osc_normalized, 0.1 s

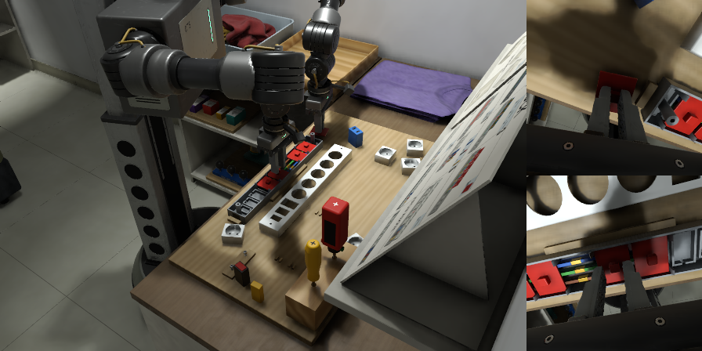R 370 -136 830, 0 0 -100, -34 -94 0, 22. L 439 95 810, 0 0 -100, -14 -99 0, 11. Base. Camera 664 -1133 1659, -25 73 -64, 96 27 -7

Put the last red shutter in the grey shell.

[0.068, -0.063, 0.071, 0.001, -0.001, 0.088, -0.12, -0.019, -0.064, 0.070, 0.012, 0.005, -0.027, 1.00, 0.000, 0.000, 0.000]
